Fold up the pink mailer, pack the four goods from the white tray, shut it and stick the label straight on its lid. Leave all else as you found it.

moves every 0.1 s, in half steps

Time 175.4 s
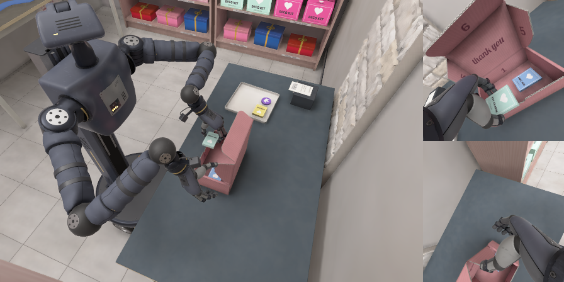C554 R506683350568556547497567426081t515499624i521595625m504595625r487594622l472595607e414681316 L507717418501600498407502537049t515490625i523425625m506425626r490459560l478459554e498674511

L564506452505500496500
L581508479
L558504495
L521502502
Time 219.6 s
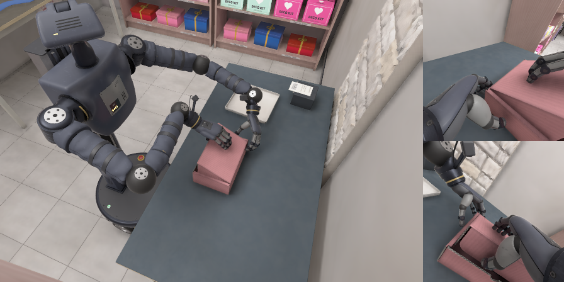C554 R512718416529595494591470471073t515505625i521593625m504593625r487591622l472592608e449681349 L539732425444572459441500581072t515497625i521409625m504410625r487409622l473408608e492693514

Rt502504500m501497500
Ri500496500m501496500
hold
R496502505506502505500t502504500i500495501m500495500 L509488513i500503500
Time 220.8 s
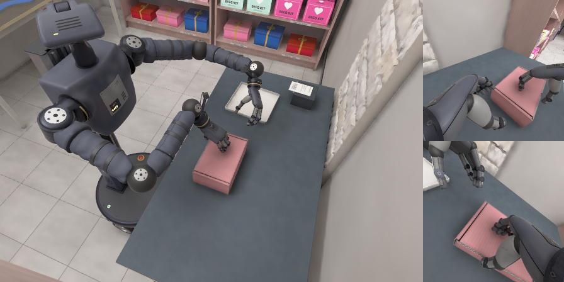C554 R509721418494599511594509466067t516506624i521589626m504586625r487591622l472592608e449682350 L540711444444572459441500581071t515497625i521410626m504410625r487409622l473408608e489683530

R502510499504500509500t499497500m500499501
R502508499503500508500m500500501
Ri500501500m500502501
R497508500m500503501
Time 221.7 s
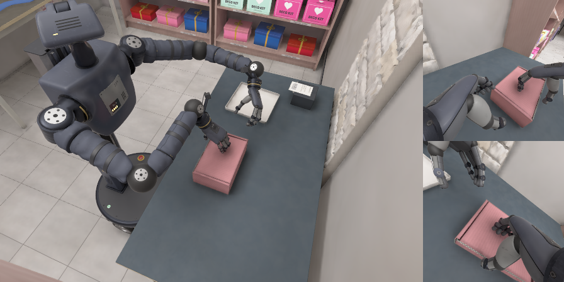C554 R509721418491599513593513467070t515503624i521590626m504587625r487591622l472592608e449683351 L539711444444572460441500581071t515496625i521410626m504411625r487410622l473410609e489683530

R501454494501498502500m500506501 L513498579507480483500t500489500i500510500m500512500r500512500
R497442482502490499500m500501500 L513494599508478477500t500490500i500511500m500512500r500512500l500511500
R492450469502482499500m500499499 L511494601510478476500t500490500i500512500m500512500r500512500l500511500
R492468451502476499500m500498499 L512496595510476476500t500490500i500512500m500512500r500512500l500512500
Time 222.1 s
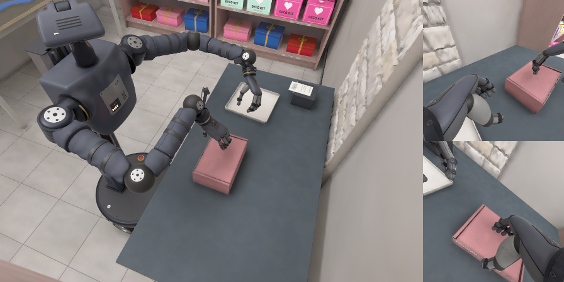C554 R509711414490599513596513474073t515503624i521590626m504592626r487591622l472592608e448677346 L543710464463582457430506571043t515483625i521425626m504426625r487426622l473427609e479679546

R493484443502472499500 L513498594508476477500t500490500i500513500m500511500r500512500l500504500
R493494443502472499500 L513498597508478477500t500489500i500507500m500505500r500505500l500504500
R492494444503472498500 L513498597509478479500t500497499i500504499r500504500
R490496445503470498500 L513496597509476479500t501484495i499510497m500506498
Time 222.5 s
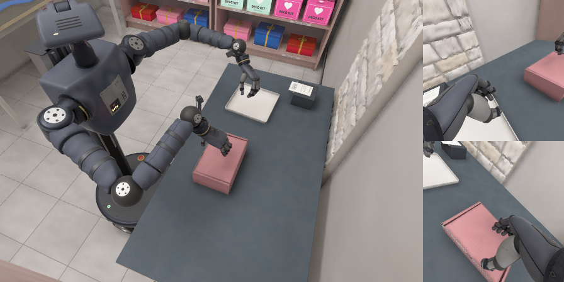C554 R507708402488599512599513495072t515503624i521590626m504591625r487591622l472592608e439677335 L547710485486590458420515558020t515472625i521436626m504436625r487436622l472434609e466672559

R492496444502470496500 L512498595510476476500t500498499i500503499m500501499
R492496444502472499500e457496457 L512498595510478476500t501487497i500507498m500503499
R490496445502472499500 L513498594508478477500t502482494i500509497m500504499
R492496444502472499500 L513500594509476479500t499504502i500496501m500499501
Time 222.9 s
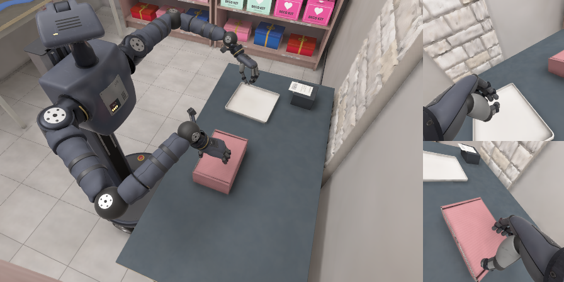C554 R505707389488599510598511517072t515503624i521590626m504591625r487591622l472592608e430677326 L551710506509593464414526545000t516458621i521445623m504440624r487437622l472435609e454663567

R492498444502472499500 L512500595509476479500
R492496444503470498500 L513498594508476477500t499512504i500493502
R492496444503470498500 L513500594510476476500
R492496444500472497500 L513500594510478476500
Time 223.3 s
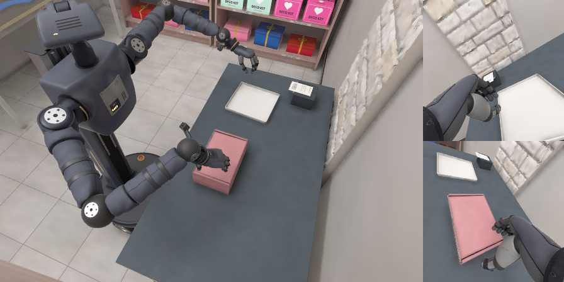C554 R503707377487599510592509538072t515503624i521590626m504591625r487591622l472592608e423677320 L554710527531591474413539531015t515468624i521438625m504438625r487437622l472435609e446654571

R490496445500472497500 L513502594509478479500
R491498450502472499500 L513502589509478479500
R493498453502474499500 L511502581508480480500
R495498466502482499500 L509500557507484485500
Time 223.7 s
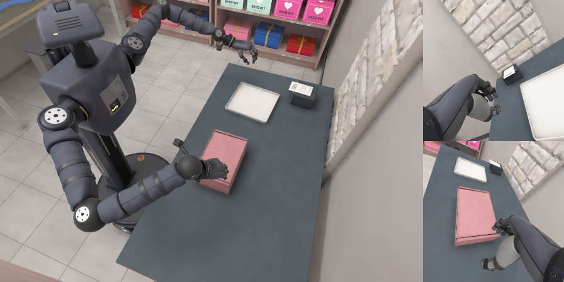C554 R502706366487599508582507556072t515503624i521590626m504591625r487591622l472592608e419678318 L558709547549586486416551520015t515468624i521438625m504438625r487437622l472435609e440656573

R497498485500492500500 L503502525
hold
L500500500
hold
hold
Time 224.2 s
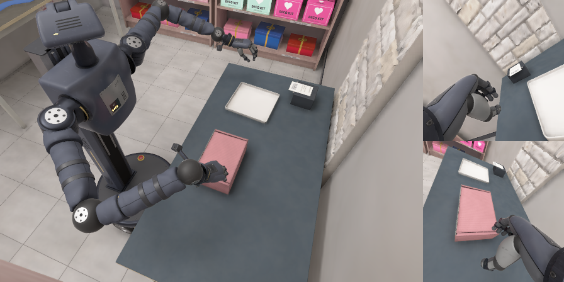C554 R501706364486599507580507559072t515503624i521590626m504591625r487591622l472592608e418678318 L558710550552585489417553518015t515468624i521438625m504438625r487437622l472435609e439656573

hold
hold
hold
L500498500
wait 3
B500500498
B500500493
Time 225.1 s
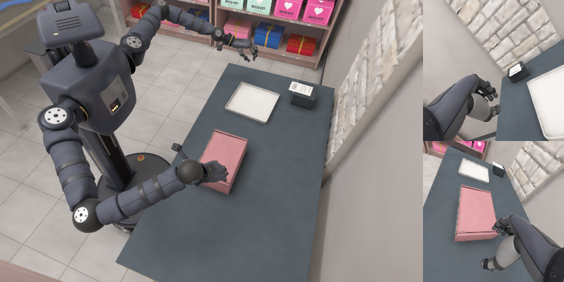C554 R501706364486599507580507559072t515503624i521590626m504591625r487591622l472592608e418678318 L558709550552585489417553518015t515468624i521438625m504438625r487437622l472435609e440656573

B500500486
B500500478
L501500494 B500500471
B500500464
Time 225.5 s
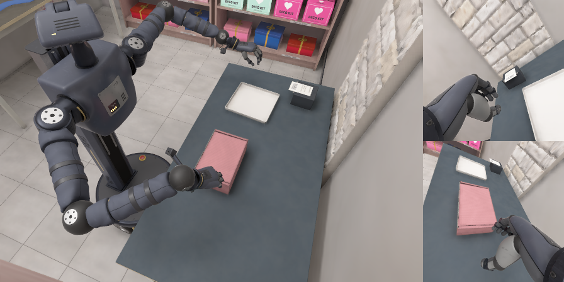C554 R496706357487599508584507554072t515503624i521590626m504591625r487591622l472592608e410678316 L565709539551585486418553523015t515468624i521438625m504438625r487437622l472435609e447656569

R499500498 B499500458
B499500452
B500500447
R499500498 L499498498 B500500441
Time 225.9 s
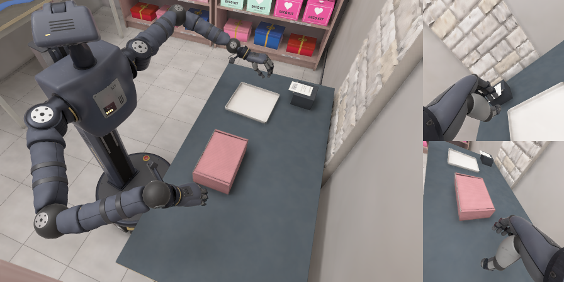C554 R484706344488599510590507544072t515503624i521590626m504591625r487591622l472592608e391678313 L574709516549585480422553533015t515468624i521438625m504438625r487437622l472435609e464656558

B499500436
R498500497 L500500497 B499500432
B500500428
B500500425
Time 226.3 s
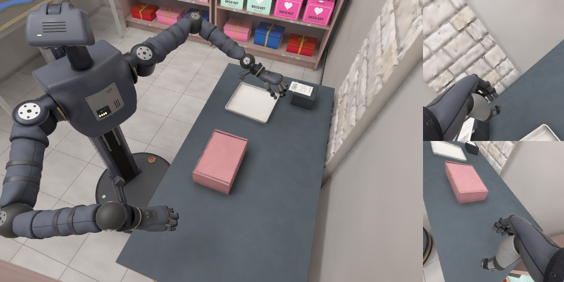C554 R457706323490599512597507522072t515503624i521590626m504591625r487591622l472592608e363678314 L585709470543585469431553550015t515468624i521438625m504438625r487437622l472435609e485655539

L500500500500502500500 B499500422
B499500420
B500500418
B500500417
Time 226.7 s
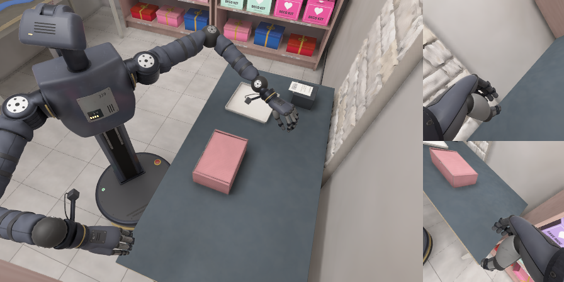C554 R429706310493599514600507501072t515503624i521590626m504591625r487591622l472592608e331678323 L585709427535585460444553564015t515468624i521438625m504438625r487437622l472435609e504656512

L499500498 B499500416
B499500416
B499500417
B500500419
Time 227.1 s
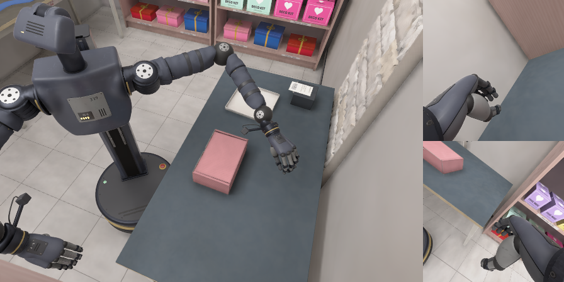C554 R388706302497599515596507473072t515503624i521590626m504591625r487591622l472592608e301678340 L571709371522585452464553577015t515468624i521438625m504438625r487437622l472435609e517656479

B500500421
B499500424
B499500427
B500500431
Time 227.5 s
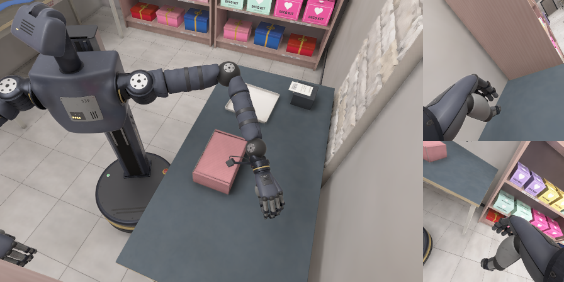C554 R354706305501599515587507451072t515503624i521590626m504591625r487591622l472592608e278678362 L548710329511585448483553583015t515468624i521438625m504438625r487437622l472435609e520656447

B500500435
B499500440
B499500445
L502498503 B500500451
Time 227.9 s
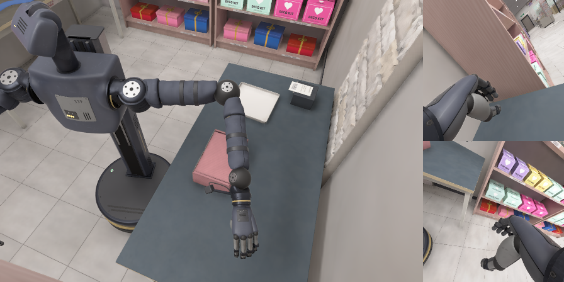C554 R328706313504599515576507436072t515503624i521590626m504591625r487591622l472592608e264678383 L523710300501585447499553585015t515468624i521438625m504438625r487437622l472435609e518656421

R503500500 B500500457
B500500463
B500500470
L501500502 B500500477
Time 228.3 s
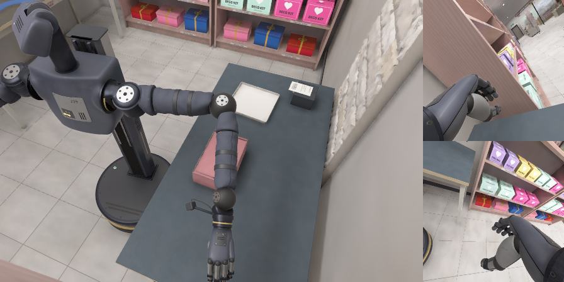C554 R313706320506599514568507427072t515503624i521590626m504591625r487591622l472592608e258678397 L505709285495585447509553584015t515468624i521438625m504438625r487437622l472435609e514656406

L501500502500498500500 B499500484
R503498500 L502500503 B500500490
B498500497
L502498499 B488500500
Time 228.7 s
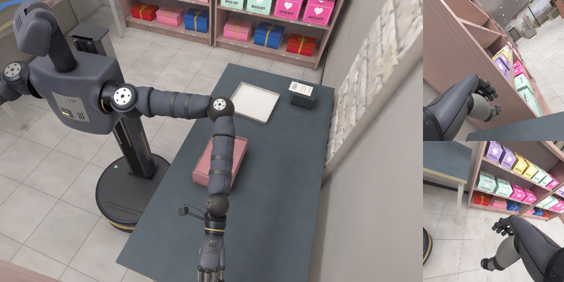C554 R309706322506599514566507425072t515503624i521590626m504591625r487591622l472592608e256678401 L500709281494585448511553584015t515468624i521438625m504438625r487437622l472435609e512656402

B473500501
B459500500
B450500500
B444500500
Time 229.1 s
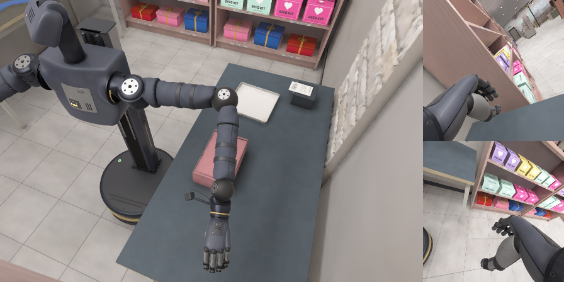C554 R314706338506599514566507425072t515503624i521590626m504591625r487591622l472592608e261678416 L504709297494585448511553584015t515468624i521438625m504438625r487437622l472435609e517656417

B444500501
B449500500
B459500500
B471500500
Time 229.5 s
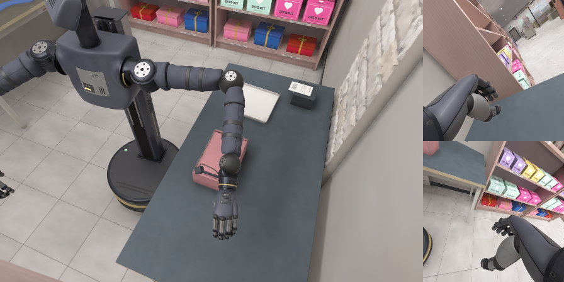C554 R320705360506599514566506425072t515503624i521590626m504591625r487591622l472592608e267678437 L511709319494585447511553584015t515468624i521438625m504438625r487437622l472435609e523656439

B486500501
B497500503
B502500510
B501500519
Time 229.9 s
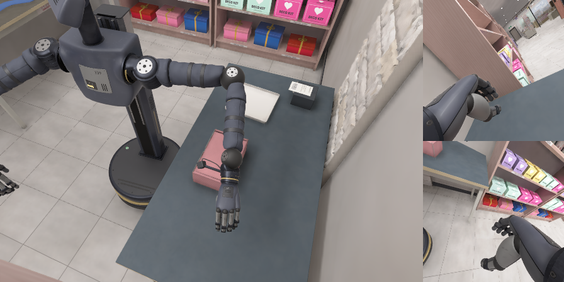C554 R322706361506599514567507426072t515503624i521590626m504591625r487591622l472592608e268678439 L513709323494585448510553584015t515468624i521438625m504438625r487437622l472435609e524656443

B500500528
R505496504 L505498506 B499500536
L504498505 B500500544
B500500550
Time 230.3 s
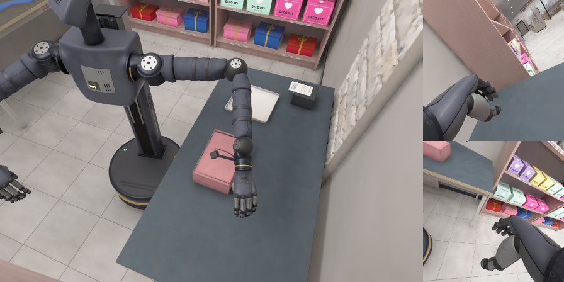C554 R336706355504599515574507433072t515503624i521590626m504591625r487591622l472592608e274678426 L530709337500585447501553585015t515468624i521438625m504438625r487437622l472435609e528656458

R500502497 B500500556
L501500502 B499500562
B499500568
R501498502 B499500572
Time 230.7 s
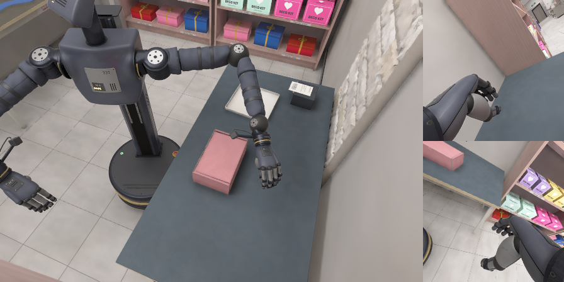C554 R362706346502599515585507448072t515503624i521590626m504591625r487591622l472592608e288678405 L556709366510585448485553584015t515468624i521438625m504438625r487437622l472435609e531656484

B500500576
R500500500 L500500500 B500500578
B500500580
B499500582
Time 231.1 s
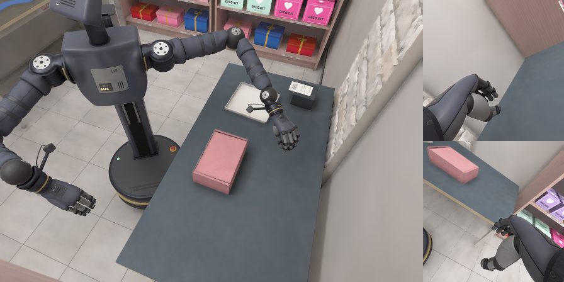C554 R397706343498599515595507470072t515503624i521590626m504591625r487591622l472592608e310678383 L581709407522585452466553578015t515468624i521438625m504438625r487437622l472435609e529656517

B499500582
B499500581
B500500579
B500500577
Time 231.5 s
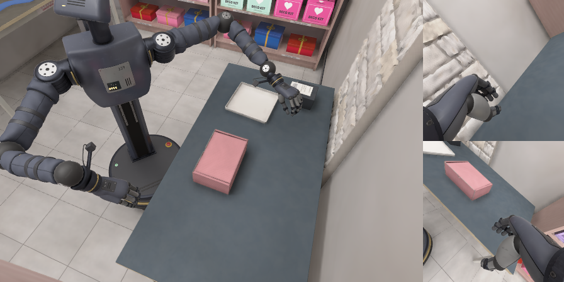C554 R432706349494599514600507494072t515503624i521590626m504591625r487591622l472592608e339678366 L595709457533585459448553567015t515468624i521438625m504438625r487437622l472435609e517656550

B499500574
B499500570
B500500564
B500500558
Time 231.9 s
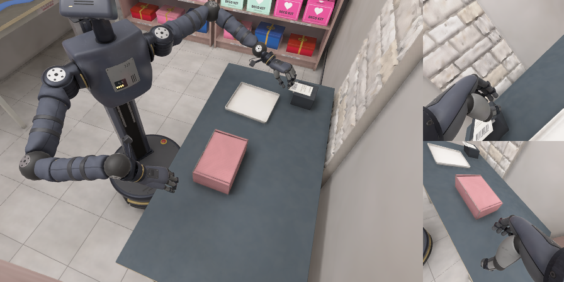C554 R458706360491599513599507514072t515503624i521590626m504591625r487591622l472592608e366678358 L597709496540585466436553556015t515468624i521438625m504438625r487437622l472435609e501656575

L499500496 B499500552
B499500546
R497498500 B500500538
L500500500 B500500530
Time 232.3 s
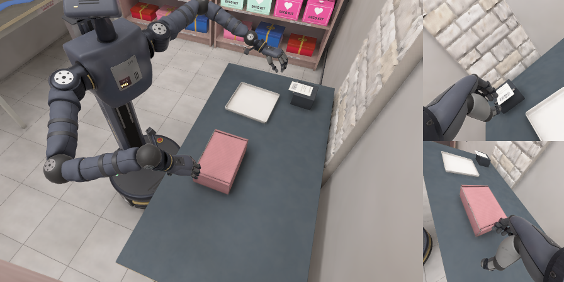C554 R478706372489599511595507530072t515503624i521590626m504591625r487591622l472592608e385678355 L593709530545585473428553544015t515468624i521438625m504438625r487437622l472435609e488656590

B500500522
R498502497 L500500497 B500500513
L500498497 B500500505
hold
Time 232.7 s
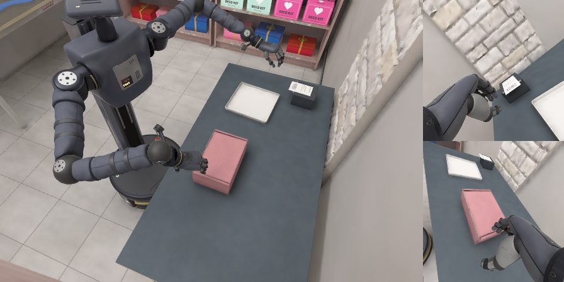C554 R484706376489599511594507534072t515503624i521590626m504591625r487591622l472592608e391678355 L591709538546585475426553541015t515468624i521438625m504438625r487437622l472435609e484656594

hold
hold
hold
L500500500
L501496494500502500500
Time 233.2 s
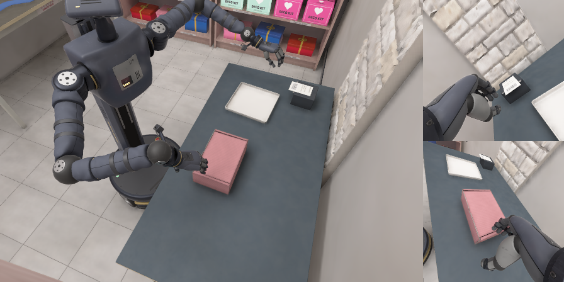C554 R483706376489599511594507534072t515503624i521590626m504591625r487591622l472592608e391678355 L591709538546585475426553541015t515468624i521438625m504438625r487437622l472435609e484656594

L503492483502504499500
L504490475500508497500
L504488465502510496500
L506480454502512496500
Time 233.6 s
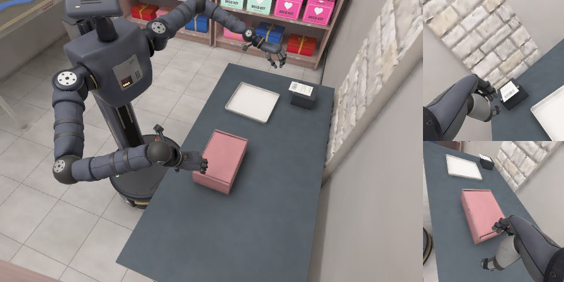C554 R483706376489599511594507534072t515503624i521590626m504591625r487591622l472592608e391678355 L592707532547584473430554546015t515468624i521438625m504438625r487437622l472435609e486657592

L505482445502514496500
L507476438504516495500
L505476432504518495500
L504478430501518494500
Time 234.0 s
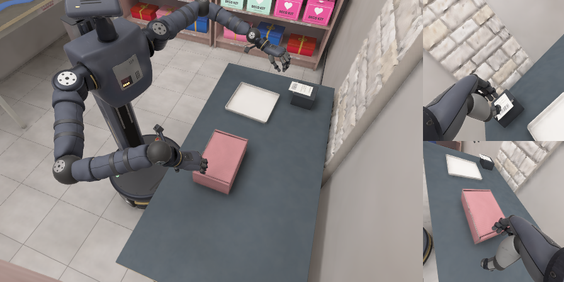C554 R483706376489599511594507534072t515503624i521590626m504591625r487591622l472592608e391678355 L594702518546583469438555556015t515468624i521438625m504438625r487437622l472435609e491658589

L503476429501518494500
L500478428501518494500
Re501500502 L498478432501518494500e525528477
Re503500500 L497482438501516494500e522534476
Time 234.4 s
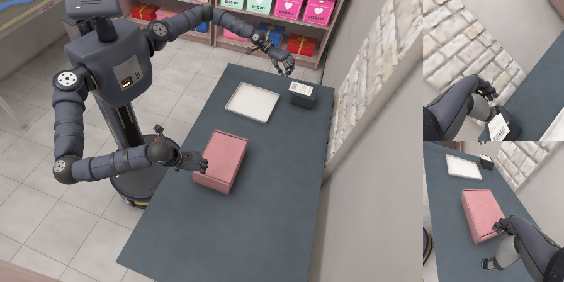C554 R483706376489599511594507534072t515503624i521590626m504591625r487591622l472592608e391678355 L594697502545582464449557564015t515468624i521438625m504438625r487437622l472435609e497663584

L499488447499512496500e518540477
L501486457496508495500e515540479
L503488470e512548479
L506492484496502498500e504548485
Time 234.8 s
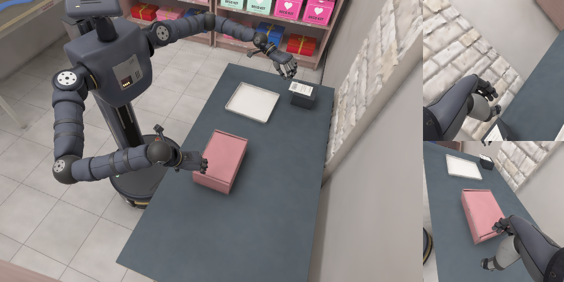C554 R483706376489599511594507534072t515503624i521590626m504591625r487591622l472592608e391678355 L594695494545580461453558566015t515468624i521438625m504438625r487437622l472435609e500673579

L508498497496500501500e499552486
L510502510496496501500e496552488
L513510525497490502500e491548491
L515512538497488502500e487550492
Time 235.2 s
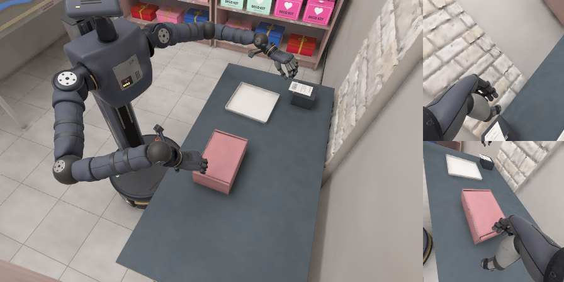C554 R483706376489599511594507534072t515503624i521590626m504591625r487591622l472592608e391678355 L597696497545580460450560562015t515468624i521438625m504438625r487437622l472435609e499684577

L513516549498486504500e482548496
L512524558499484506500e479546498
L512526565499482506500e477542499
L510528569499482506500e476538500
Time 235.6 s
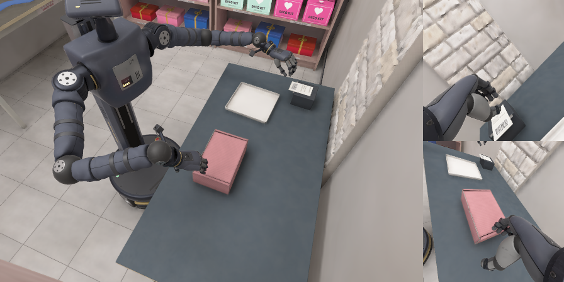C554 R483706376489599511594507534072t515503624i521590626m504591625r487591622l472592608e391678355 L599702511547581465440558555015t515468624i521438625m504438625r487437622l472435609e495694576

L506528570500482507500e477532502
L504528566500484507500e478528504
L501526563502484506500e478524504
L499524557502486506500e481518504
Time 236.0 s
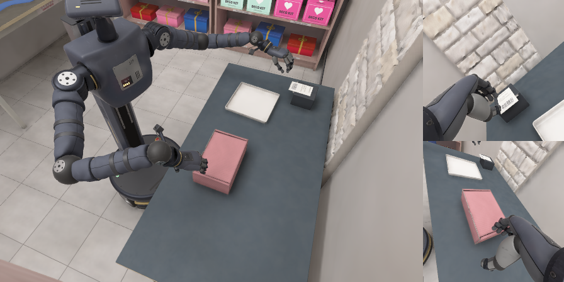C554 R483706376489599511594507534072t515503624i521590626m504591625r487591622l472592608e391678355 L600708526547583471431555547015t515468624i521438625m504438625r487437622l472435609e490701576

L498518546501488504500e484514504
L499514536501492504500e487510502
L498508524501494502500e491506501
L498504511e496504501
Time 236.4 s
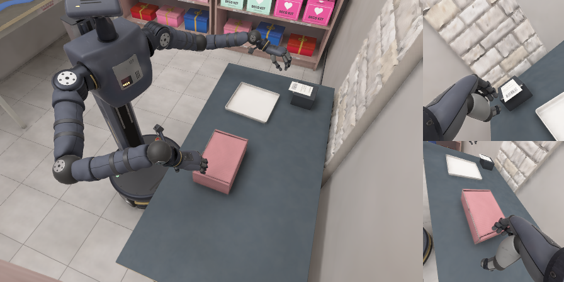C554 R483706376489599511594507534072t515503624i521590626m504591625r487591622l472592608e391677355 L599711533546585473427553543015t515468624i521438625m504438625r487437622l472435609e487703577

hold
hold
hold
L497518485488506484500
L495538472477514468500
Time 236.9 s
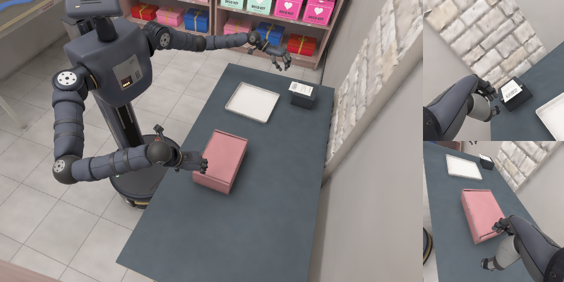C554 R483706376489599511594507534072t515503624i521590626m504591625r487591622l472592608e391678355 L599712531550581470431558542015t515468624i521438625m504438625r487437622l472435609e485706576

L493552470472514461500
L499550471472512461500
L512554469472512461500
L527552468474512460500
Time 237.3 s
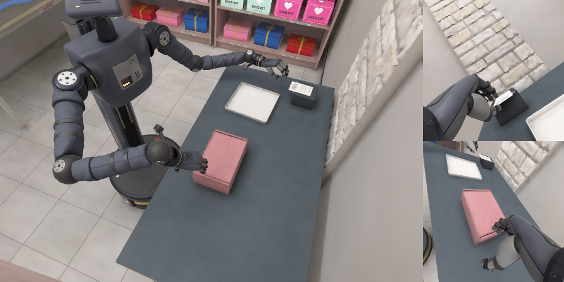C554 R483706376489599511594507534072t515503624i521590626m504591625r487591622l472592608e391678355 L600721525564560451451580535015t515468624i521438625m504438625r487437622l472435609e482725555

L529534472483506473500
L528510480
L525498490
L525498490
